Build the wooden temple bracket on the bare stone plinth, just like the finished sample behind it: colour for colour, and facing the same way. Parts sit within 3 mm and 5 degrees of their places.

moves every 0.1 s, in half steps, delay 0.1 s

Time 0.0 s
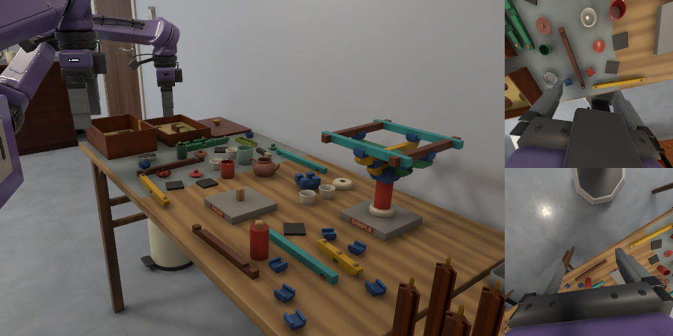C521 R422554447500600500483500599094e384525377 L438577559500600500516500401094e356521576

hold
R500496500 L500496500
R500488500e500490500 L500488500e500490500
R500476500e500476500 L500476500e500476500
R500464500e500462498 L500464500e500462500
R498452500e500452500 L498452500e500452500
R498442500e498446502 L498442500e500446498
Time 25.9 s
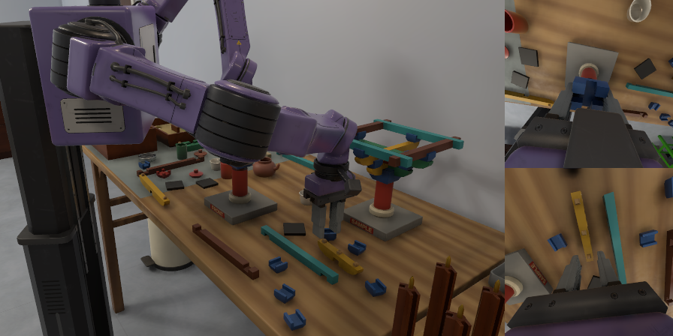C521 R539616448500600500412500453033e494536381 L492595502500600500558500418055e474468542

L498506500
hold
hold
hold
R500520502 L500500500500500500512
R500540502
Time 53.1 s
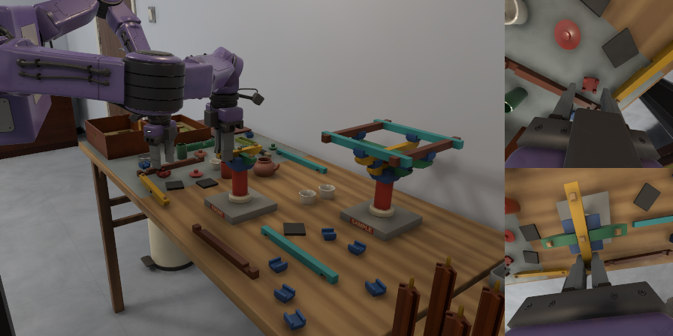C521 R483591496498600499557501418015e461530416 L432618557500600500449500414049e391499592

hold
hold
hold
R498500500500500500512 L498518498
L499536496
L499548496
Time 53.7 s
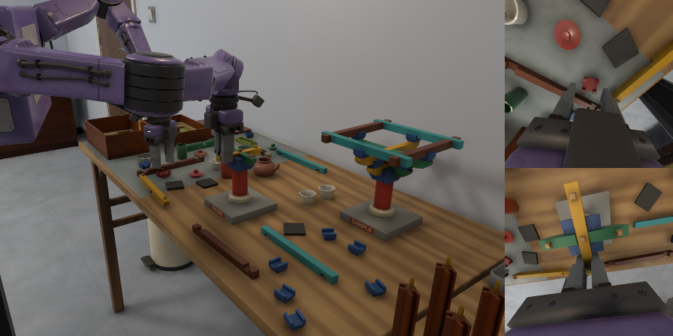C521 R483592496498600499558500418026e461531416 L432618557500600500449500414049e391499592

R502494498 L500546498
R502470498 L500530500
R503446494 L498514500500500500473
R512440473500502500503
R526456443500502500505e496484453
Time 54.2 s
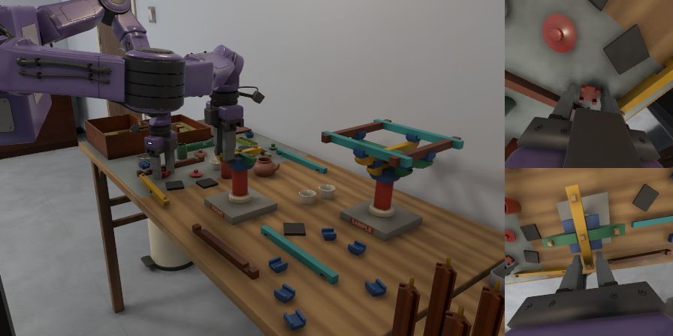C521 R483588496498600499558501418027e461528415 L431627556500600500448500414049e396504590

R542492413
R551522392500502500503
R556542384
R554546382500502498503e473524416 L500496500
R554546384e472526424 L500474500e485486508
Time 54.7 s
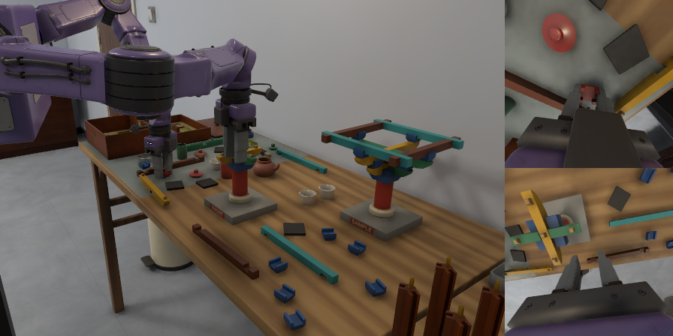C521 R491586478499600500556501417035e459527401 L431627556500600500448500414031e396504590

R554544384500502498503e469524431 L500446500e472468510
R554544382e470516439 L502418498e460452511
R554544382500502500503e471514446 L503406494e457444508
R552548384500502500500e472514452 L516404484500502500500e466448500
R551552388500502498500e475516462 L532408472500506500500e483456488
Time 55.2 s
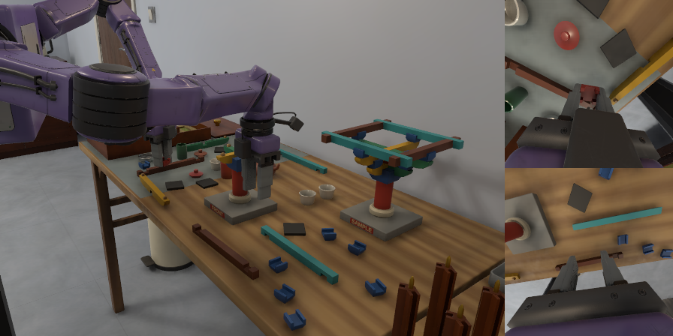C521 R503596453499600500555501417044e453532386 L432615556500600500449500414031e390496592

R545566405 L555422453500512502500e516468472
R536580424 L573438435500516502500e542482459
R522586453 L587452423500518502500e559494447
R511580475 L591458419500518500500e562502444
R503552492 L591460419500518498500
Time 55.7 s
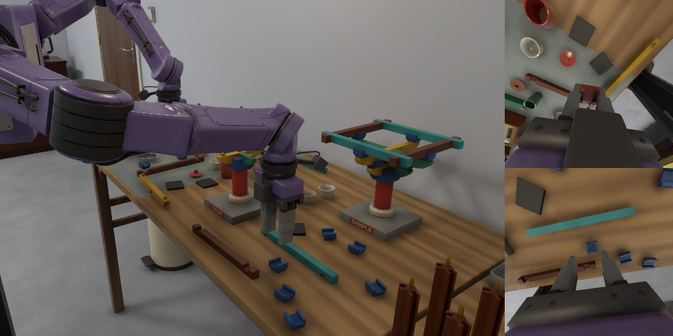C521 R512611433500600501555501416044e449537381 L443598545499600500441500419031e393490586

L591460419498518498500
L589460419498518498500
L591460419498518500500e555520435
R500500502 L591462419500518500500e553524432
L591462419500518500500e552530428
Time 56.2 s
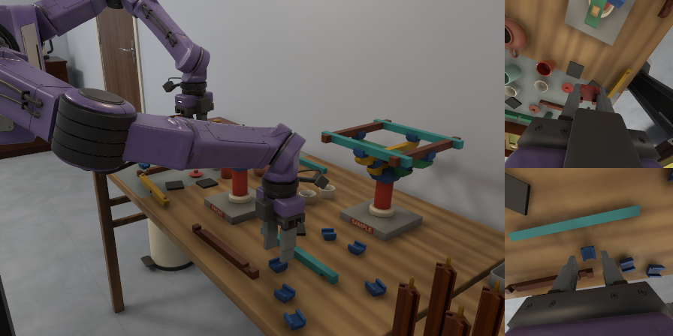C521 R512618432500600500555500416044e449539382 L463590528500600500431500428031e406492572

L591462419500518498500
R500500500 L591462421500518498500
L589464423500520498500
L582474428500518498500
L562500446498514498500
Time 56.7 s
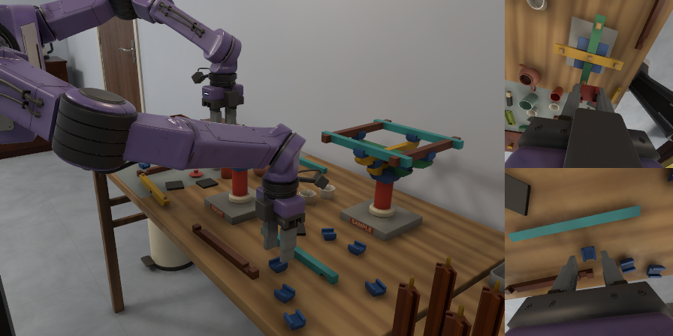C521 R512618432500600500555500416044e449539382 L483581510499600500422499438031e417499554

L539526467
L518530488
hold
hold
L500500502
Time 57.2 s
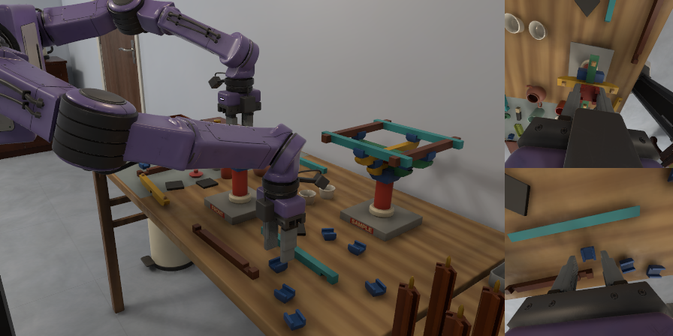C521 R512618432500600500555500416044e449539382 L492584503500600499418499443031e421507543

hold
hold
L500504502
L498508502500498500500
L498512502
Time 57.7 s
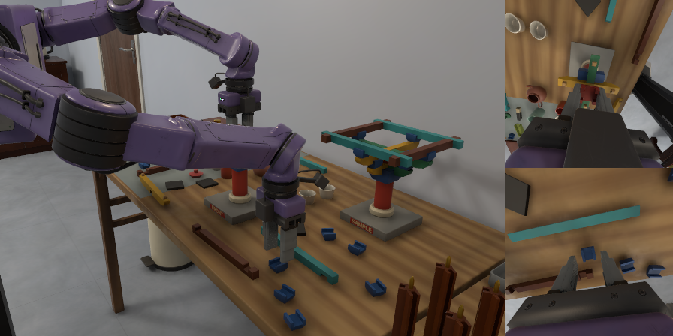C521 R512618432500600500555500416044e449539382 L492584503500600499418499443031e421507543

L498512502
L498514500
L498514500
hold
hold
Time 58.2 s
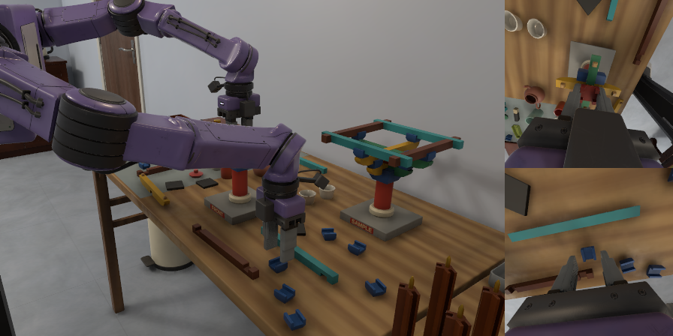C521 R512618432500600500555500416044e449539382 L492587503500600499418499442031e421508543

L500500500
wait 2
R500518500 L500500500500500500512
R498534500
R498548500
R500546500 L500496502
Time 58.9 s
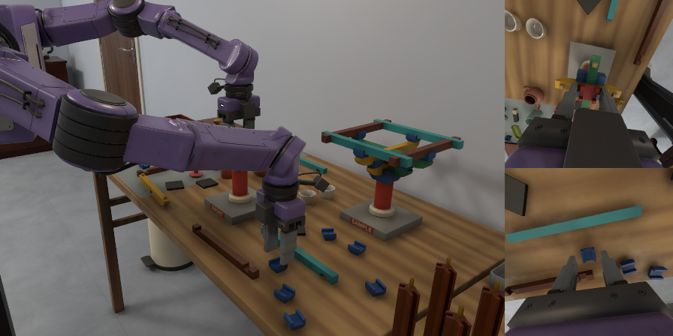C521 R512620432500600500555500416044e449540383 L492587503500600499418499442043e421509543

R500532500 L500472502e497490508
R500514500500500500474 L493448505e494474515
R498502502 L470446526e482450546
L443466551502498500500e470440577
L420496574
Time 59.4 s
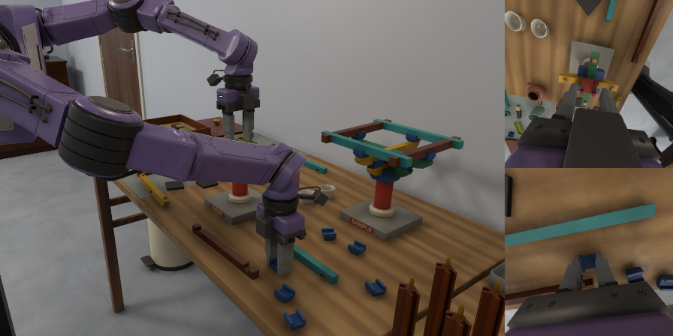C521 R512627432500600500555501416027e449542385 L489580505500600499418500442043e419501549

L408518585500496500500
L403530590
R500494500 L401534590e442472599
R500472498 L400534588500498502500e439480593
R500444500 L400536588500496502500e436486588
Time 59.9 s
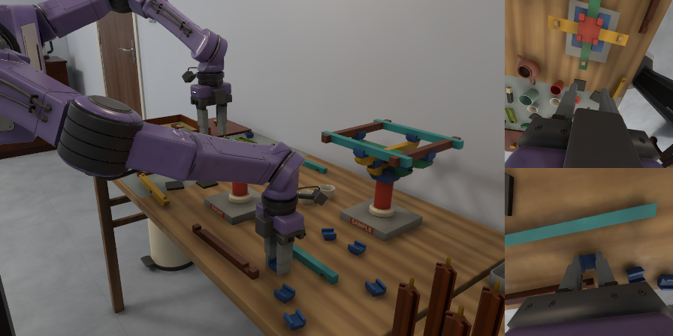C521 R512626432500600500555500416027e449542385 L472583521501600500419501441043e410493567

R500418502 L399536590e433490582
R497404506 L401536590e429494579
R489400521 L401536590502498502500e426500575
R481404540 L401536590502496502500e420504572
R467420568 L401536590e412510571
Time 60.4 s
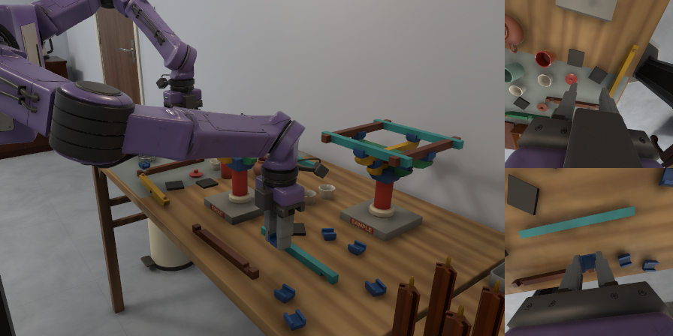C521 R512610433500600501555500416027e449536381 L451591540501600500421500439043e395491585

R458434589 L401534590500496500500e402512568
R450448602 L401534590e397522563
R447454608498498500500 L401534590502496500500e389530560
R445456610e526490548 L404538588e382540555
R445456610500498500500e527488554 L406544584502496502500e381552547
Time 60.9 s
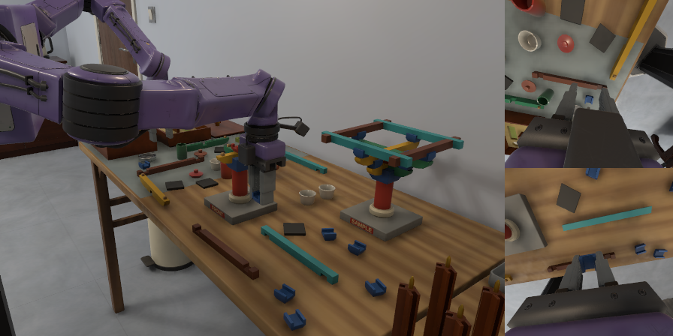C521 R502595454500600500555500417027e453531387 L427599562501600500423501437043e368497603

R445456610e527490558 L420560572
R447454608 L434576558
R447456608500498500500 L459584537
R449458608 L477576519
R450460606e520478577 L493550507
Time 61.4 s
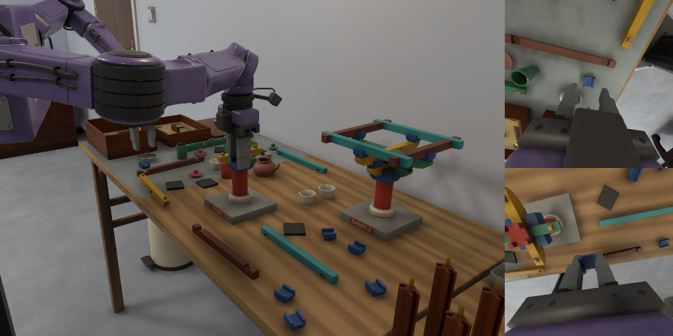C521 R491586475501600500556500417027e458528398 L413611574500600500423500436043e355506608

R453468599e516484579 L498524502
R462494574502498500500e509502558
R474520547
R489528519
R497520506
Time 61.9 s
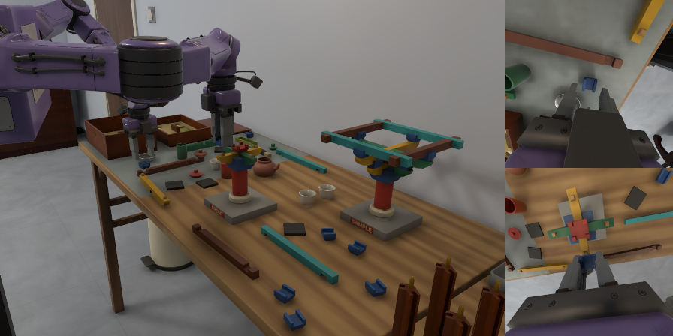C521 R481582495500600500557500418027e461526414 L412618575500600500423500436043e358508608

hold
hold
hold
hold
R502502500
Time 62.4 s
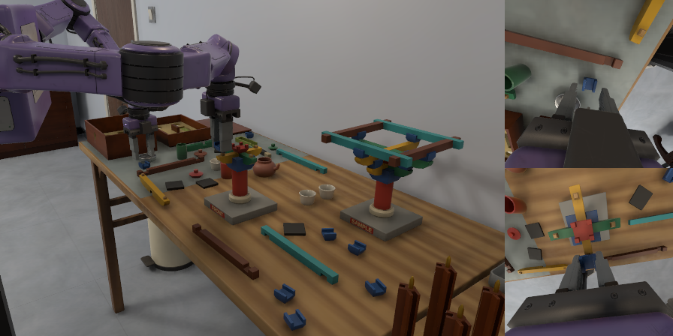C521 R481584495500600500557500418027e461527414 L412618575500600500423500436043e358508608

R504504501
R504508501
R502510500
R500514500
R500514500
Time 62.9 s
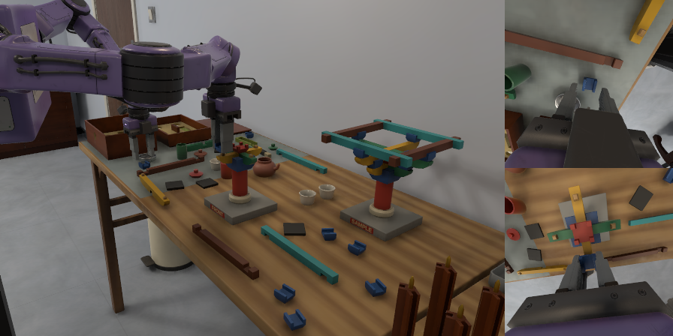C521 R482585495500600500557500418027e461527414 L412618575500600500423500436043e358508608

R500512500
hold
hold
hold
R500498498500500500512 L500516498500498500500
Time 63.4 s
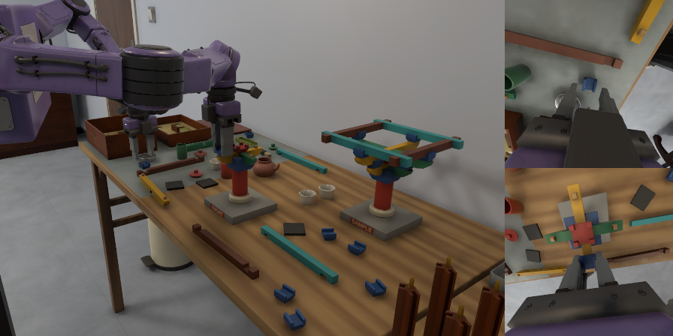C521 R482587496500600500557500418027e461528414 L412618575500600500423500436043e358508608

L501534496
L501548496
R500496500 L500546498e531518498
R500474500 L500530500e514518500
R501448496500502500500 L500514500500500500475e502510502
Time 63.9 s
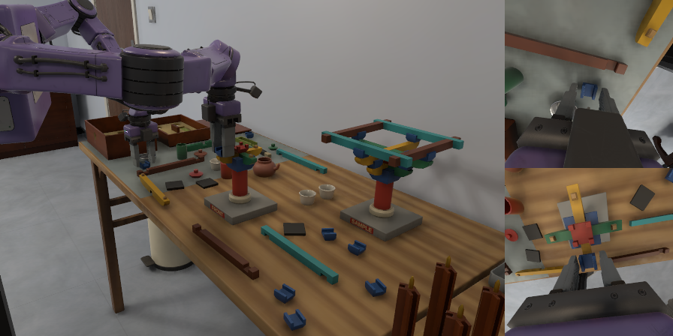C521 R482587495500600500557500418039e461528414 L412625574500600500424500435043e364510607

R507444475500512500500 L500502500e498504502
R517460450500524500500 Le500502500
R528494425500536502500
R534516412500542502500e487502432
R537528404500544502500e483510429
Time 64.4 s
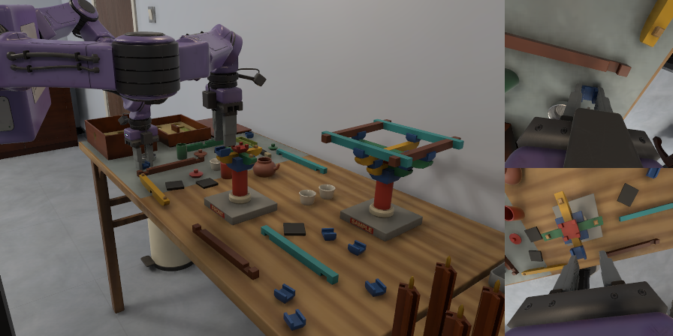C521 R485579487500600500544500410039e460523404 L412626575500600500424500435027e364511607

R535532402498546500503e478512424 L500496500
R535532402498546500500e475512428 L500472500
R535532404498546500500 L500444500
R535530402500546500500 L502416498
R533532402500546500500 L505404495
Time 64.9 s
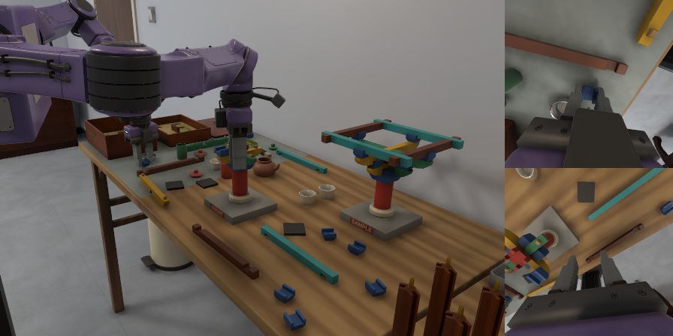C521 R493586466500600500511500401042e455525389 L412621575500600500424500435027e359508608

R535532402500546500500 L518402482
R535532404500546500500e470510450 L536408469e510456489
R537530404500546500500e470510454 L561426450500502500500
R537532402498546500500e473510460 L581442434
R537532402498546500500 L593458422500504500500
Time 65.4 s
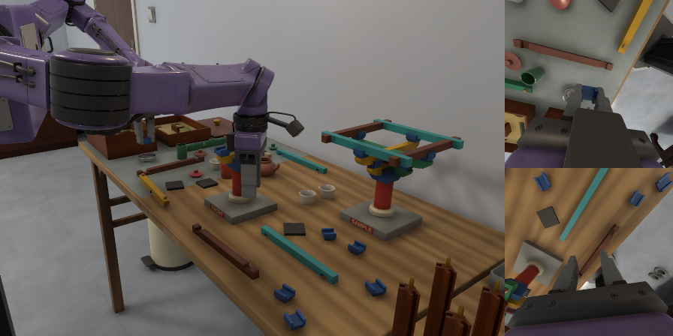C521 R500592447500600500480500402042e450527380 L418603570500600501424500435027e358501606

R537532402500546500503 L596464418498504500500
R537530402500546500500 L596464416498504500500
R535532404500546500500 L596464416498504498500
R532534409500546500500 L598464416498504498500e593486438
R531542415500544500500 L598466416498504498500e587494437
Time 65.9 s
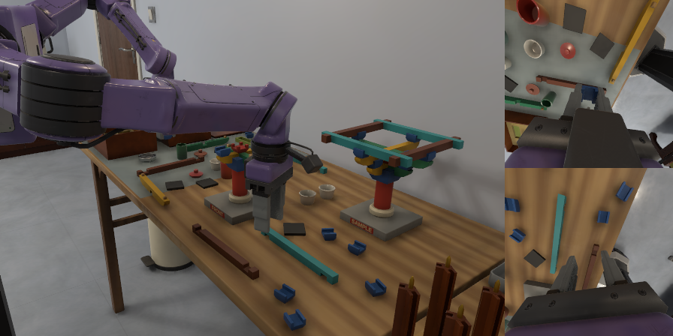C521 R508599425499600500447500415045e444527373 L438594553500600501422500437027e383492594

R526556429498536500500e493520495 L598466418498504500500e581500436
R522568442498526500500 L598466418e576502429
R513576463 L597466420500504500500e572508427
R507570481500506498500 L597466420500504498500
R503548494 L595466420500504498500
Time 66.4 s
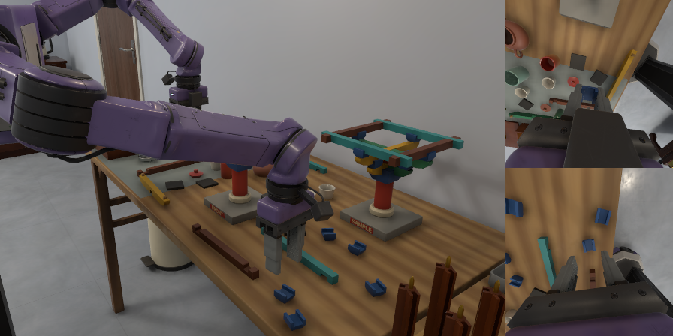C521 R514613410499600500427499431045e444532373 L461586533499600500420499440027e404492576

R500524498 L595466420498504498500
L593470422498504498500
L588478427500504498500e551538416
L566504444
L543526467
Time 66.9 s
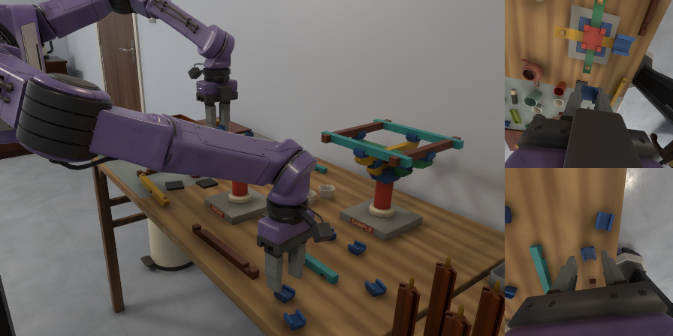C521 R514618409500600500427500432045e444533373 L481580516499600500418499443027e416498557

L520530488
L508518501
hold
hold
hold
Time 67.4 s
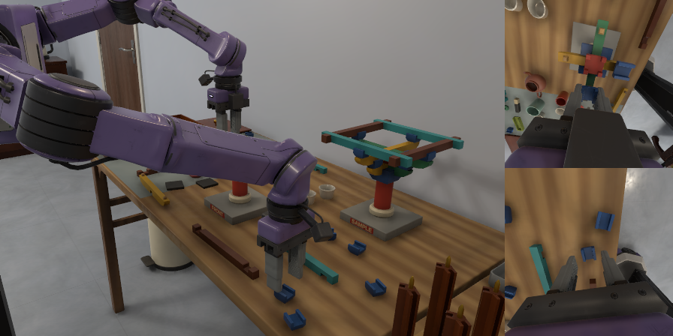C521 R514618409500600500427500432045e444533373 L485584513500600500418500443027e418501555

hold
L498502500
L498506500
L498510500
L500512500
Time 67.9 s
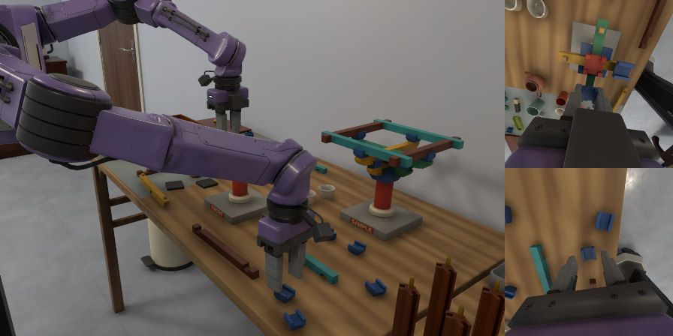C521 R514618409500600500427500432045e444533373 L485584513500600500418500443027e418501555

L500514500
L500514500
hold
hold
hold
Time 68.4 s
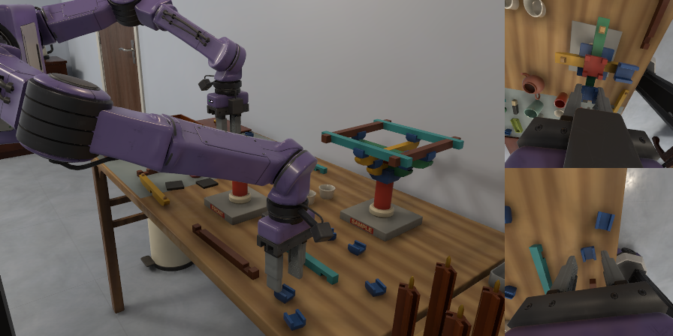C521 R514618409500600500427500432045e444533373 L485587513500600500418500443027e418502554

R500516500 L500500500500500500512
R500534500
R500548500
R500546502 L500496500
R500532500 L498474502
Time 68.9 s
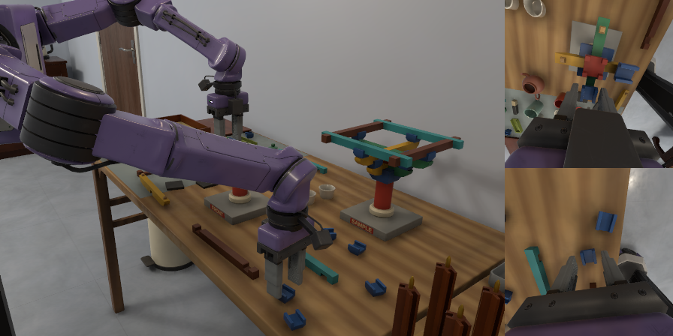C521 R514623409500600500427500432045e445535375 L485587513500600500418500443039e418502554

R500514502500500500473 L497448506
R500502500 L490444529500490500500
L480460556500476500500
L473490585500464500500e468474562
L468512603498458500500
